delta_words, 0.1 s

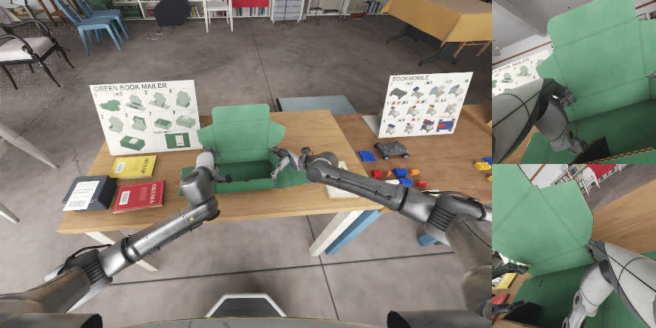R 75 621 508, -90 41 -17, -7 23 97, 104, tips 6 -40 114, 25 142 111, 6 143 112, -11 143 109. L -108 606 489, 22 88 42, 27 36 -90, 80, tips 11 -4 134, 25 -100 135, 6 -100 135, -12 -100 131. Base. Head 0 50. Camera 680, 0 77 64, 100 0 0

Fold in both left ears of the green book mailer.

R down 6 tipaway 2t500501500i500499500m500500500r500499500 L left 35 up 6 near 1 tipnear 3 cw 3 open 1t500501500i500501500m500499501r500500500 B500500500 E499500
